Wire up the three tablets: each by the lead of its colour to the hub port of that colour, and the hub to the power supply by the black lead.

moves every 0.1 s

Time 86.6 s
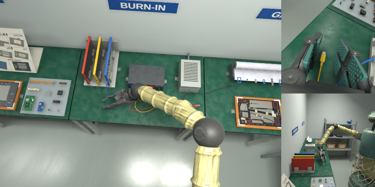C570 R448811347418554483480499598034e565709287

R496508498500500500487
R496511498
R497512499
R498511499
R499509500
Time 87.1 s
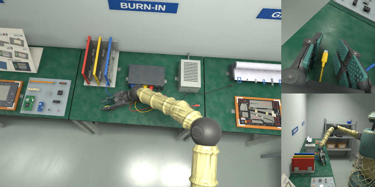C570 R446817346418554483480499598034e563712288

R500507500
R500505500
R500503500
hold
hold
R500503500500500500490
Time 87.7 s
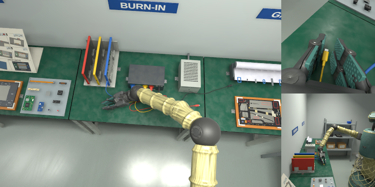C570 R447818346418554483480499598021e563714289

R500503500500500500490
R500503500501500499492
R499502500501500499494
R500502500500500500494
R500502500500500500494
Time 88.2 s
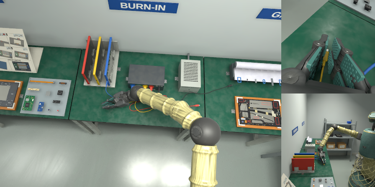C570 R447818346417554483479499598011e563714289

hold
hold
R500492500
R500481500e505487495
R500469500502502498500e506476491
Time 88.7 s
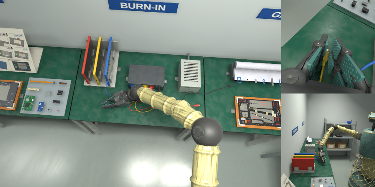C570 R447815346418554483480499598011e564711288

R500463499505504497500e505466487
R499459499508507494500e503456482
R499459500510510492500e499449477
R499463501512512492500e493449475
R498468501512512492500e488453475
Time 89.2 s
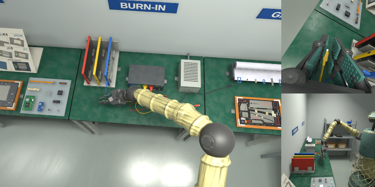C570 R447792346424564508496482598011e565688278

R498474502512512491500e483458475
R497479503512512491500
R496483502512512491500
R495486503511512491500
R495490503511513491500
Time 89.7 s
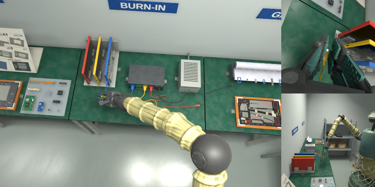C570 R445783348439570538513461591011e553669265

R494493503511513491500
R494495503512513491500
R493497503511512491500
R492499503511513491500
R492501504511513491500
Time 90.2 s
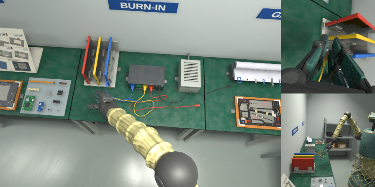C570 R443781350460567562524442578011e525658250

R491502503511513490500e426500468
R491503503511513490500e432506471
R491505503510513491500e440512477
R491506503510513491500e451517485
R491507504510513490500e464520495
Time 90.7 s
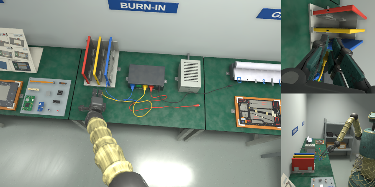C570 R438782352490556582529423556011e493662237

R491509504510513490500e475524507
R490510504510513490500e484526515
R490511504510513490500e487530520
R490511504510512490500e484533519
R490511504510512490500e480536517
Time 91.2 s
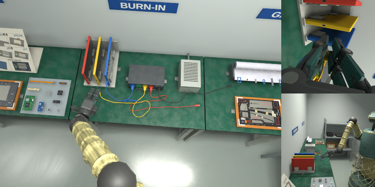C570 R433787354520539590525409534011e484676244

R489513503510512489500e479540516
R490514504510512489500e479544517
R489515504510512490500e480548517
R489516505510512490500e481552517
R489517505510512489500e482557516
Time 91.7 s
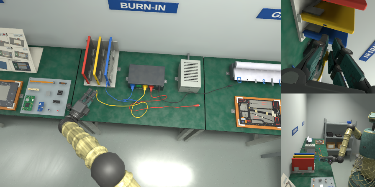C570 R428794356546517587512402513011e473699253

R490517506510511489500e484559515
R491516506509509490500e488556513
R492513506507507492500e494550513
R494511508504504496500e501538513
R497509511e506526513
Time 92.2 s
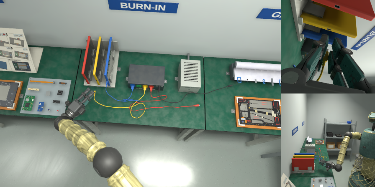C570 R424802359559500580500400500011e469726260

R498505508e507514510
Re502505504
R500500500
hold
R500500501
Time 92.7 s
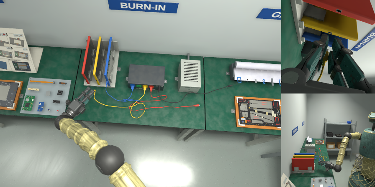C570 R424802361559500581500400500011e471729262

R501500508
R501499515
R502499519
R502500519
R501500517
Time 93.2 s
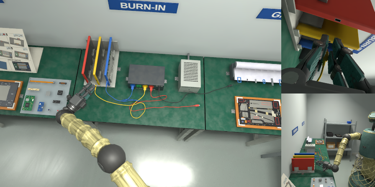C570 R424802369559500581500400500011e471735264

R501499514
R501499511
R501500508
R500500506
R500500505
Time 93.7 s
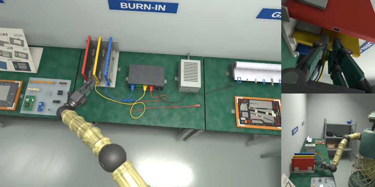C570 R424802374559500581500400500011e472739265

R500499505
R501499505500499500500
R501500506500498500500
R501500506
R501500505500498500500
